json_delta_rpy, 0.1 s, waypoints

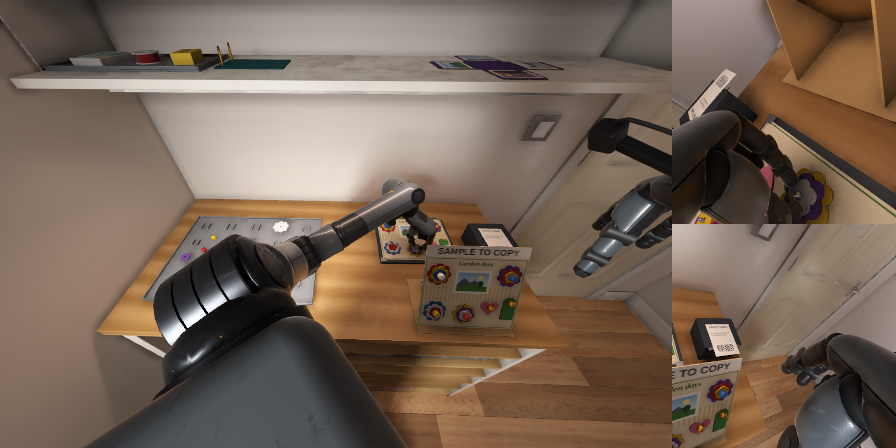R 505 13 390, 0 0 -100, 100 0 0, 96, tips 17 -13 122, 29 106 123, 6 107 125, -18 107 121. L 619 304 37, 6 1 -100, -56 83 -2, 2, tips 17 -33 123, 25 -60 124, 6 -44 69, -13 -41 61. Base. Head 54 44. Camera 99 66 624, 42 58 -70, 81 -59 0

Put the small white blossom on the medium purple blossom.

{"right": {"position": {"x": 0.1, "y": 0.2, "z": -0.1}}, "left": {"position": {"x": 0.1, "y": 0.3, "z": 0.4}, "grip": 0.09, "thumb": {"thumb_x": 0.0, "thumb_y": 5.5, "thumb_z": 0.5}, "index": {"index_x": 0.0, "index_y": -4.6, "index_z": 1.0}, "middle": {"middle_x": 0.0, "middle_y": 0.0, "middle_z": 5.7}, "ring": {"ring_x": 0.0, "ring_y": 1.1, "ring_z": 4.7}}, "base": {"forward": 0.0, "left": 0.2, "turn_left": 0.0}, "head": {"pan": -0.2, "tilt": 0.0}}
